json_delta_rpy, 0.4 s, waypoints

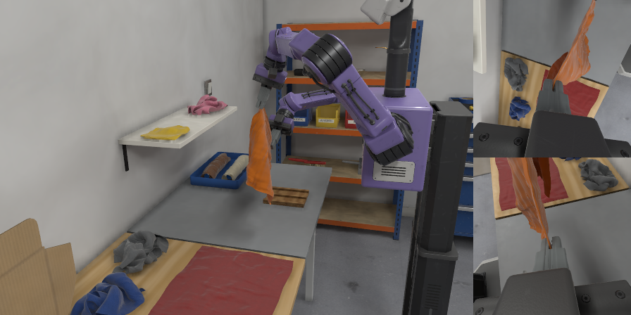R 459 -119 283, 22 77 -60, 98 -17 13, 2. L 458 45 470, 34 -7 -94, -94 -2 -34, 2. Base. Camera 148 1323 732, 28 -90 -32, -96 -29 -3

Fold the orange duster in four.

{"right": {"position": {"x": -0.5, "y": -2.8, "z": -3.6}, "rotation": {"roll": -0.4, "pitch": 0.2, "yaw": 0.0}, "grip": 0.06}, "left": {"position": {"x": -0.1, "y": 1.0, "z": 1.9}, "rotation": {"roll": -0.3, "pitch": 0.0, "yaw": 0.1}}, "base": {"forward": 0.9, "left": 0.0, "turn_left": 0.0}}
